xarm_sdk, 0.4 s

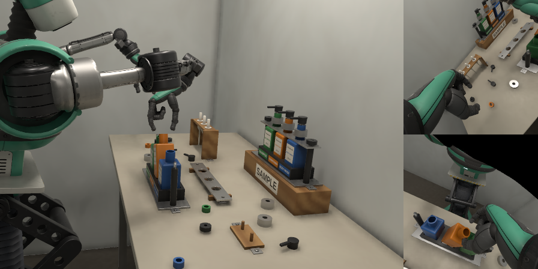R 440 31 984, -6 -31 -95, -97 23 -1, 27, tips 15 17 124, 15 76 125, 7 43 74, -10 40 66, -21 39 59. L 514 364 1036, -1 0 -100, -86 51 1, 28, tips 15 -18 124, 15 -77 125, 7 -44 74, -10 -40 66, -21 -39 60. Base. Camera -45 -1045 1293, 48 83 -27, 87 -49 6
right.set_servo_cartesian([439.6, 30.6, 983.6, -179.4, -18.2, -103.4])
right.set_gripper_position(243)
right.move_thumb(14.7, 17.2, 124.2)
right.move_index(14.9, 75.9, 125.5)
right.move_middle(6.6, 43.4, 74.0)
right.move_ring(-9.7, 40.3, 65.8)
right.move_little(-21.2, 38.7, 59.2)
left.set_servo_cartesian([514.2, 364.3, 1036.2, 179.4, -0.1, -120.7])
left.set_gripper_position(246)
left.move_thumb(15.2, -17.5, 124.0)
left.move_index(15.4, -76.7, 125.3)
left.move_middle(6.6, -44.0, 74.0)
left.move_ring(-9.7, -40.1, 65.8)
left.move_little(-21.0, -39.0, 59.7)
base.move(0.0, 0.0, 0.0)

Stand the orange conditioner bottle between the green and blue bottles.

right.set_servo_cartesian([438.9, 28.4, 977.2, -179.4, -18.1, -103.4])
right.set_gripper_position(244)
right.move_thumb(14.9, 17.7, 124.2)
right.move_index(14.5, 75.5, 125.4)
right.move_middle(6.5, 43.3, 74.1)
right.move_ring(-9.7, 40.1, 66.5)
right.move_little(-21.0, 38.7, 59.3)
left.set_servo_cartesian([514.0, 364.3, 1036.3, 179.4, -0.1, -120.7])
left.move_thumb(15.3, -17.3, 124.0)
left.move_index(15.4, -76.8, 125.3)
left.move_middle(6.6, -44.0, 74.1)
left.move_little(-20.8, -38.9, 59.7)
base.move(0.0, 0.1, 0.0)
